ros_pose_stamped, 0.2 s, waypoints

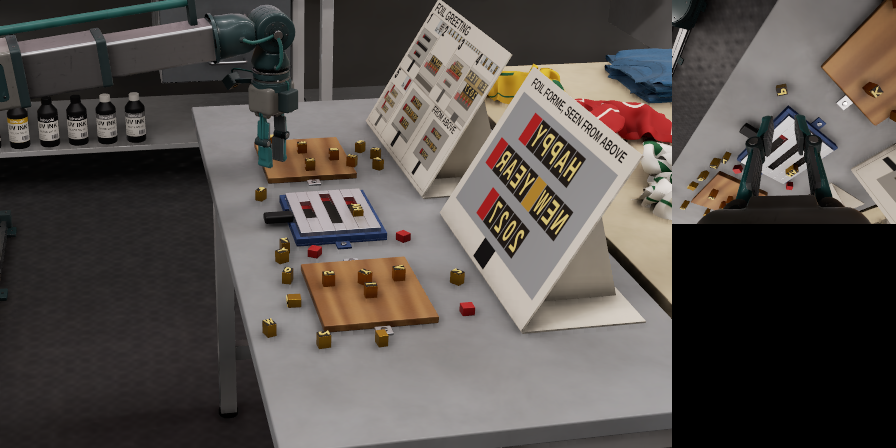R 772 89 91, 1 0 -100, 73 68 0, 27. Base. Camera 482 -1742 808, 20 89 -42, 98 -21 2
pose: {position: {x: 0.7722, y: 0.0890, z: 0.0906}, orientation: {x: 0.399, y: 0.917, z: -0.001, w: 0.003}}
gripper: {position: 0.0272}
base: {forward: 0.0000, left: 0.0000, turn_left: 0.000}

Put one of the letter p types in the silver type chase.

pose: {position: {x: 0.7498, y: 0.1077, z: 0.0596}, orientation: {x: 0.333, y: 0.943, z: 0.000, w: -0.001}}
base: {forward: 0.0000, left: 0.0001, turn_left: 0.000}
